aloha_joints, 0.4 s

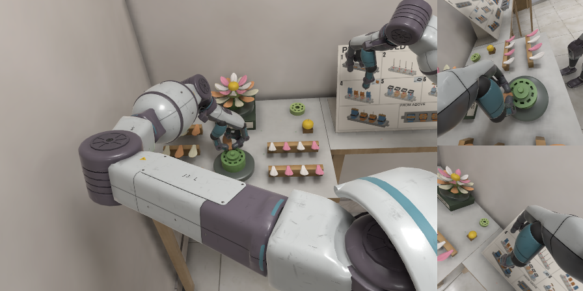R joints 61 37 -35 119 35 -101 45, 681 -164 249, 0 0 -100, 100 0 0, 46, tips 22 12 153, 22 103 155, 8 54 93. L joints 99 48 -104 82 -62 62 120, 694 261 60, -17 16 -97, -7 98 18, 1, tips 24 -42 133, 27 -72 135, 8 -56 79. Torso joints 526. Base. Camera -100 410 928, 68 -10 -72, -25 -96 -11
[1.737, 0.841, -1.813, 1.423, -1.091, 1.088, 2.100, 0.01, 0.024, -0.042, 0.133, 0.027, -0.072, 0.135, 0.008, -0.056, 0.079, 1.071, 0.639, -0.612, 2.078, 0.615, -1.766, 0.785, 0.39, 0.022, 0.012, 0.153, 0.022, 0.103, 0.155, 0.008, 0.054, 0.093, 0.526, 0.000, 0.000, 0.000]

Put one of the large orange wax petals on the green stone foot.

[1.736, 0.841, -1.813, 1.423, -1.091, 1.088, 2.100, 0.06, 0.024, -0.039, 0.133, 0.026, -0.077, 0.135, 0.008, -0.055, 0.080, 1.071, 0.639, -0.612, 2.078, 0.615, -1.766, 0.784, 0.38, 0.022, 0.013, 0.153, 0.022, 0.104, 0.155, 0.008, 0.054, 0.093, 0.526, 0.000, 0.000, 0.000]
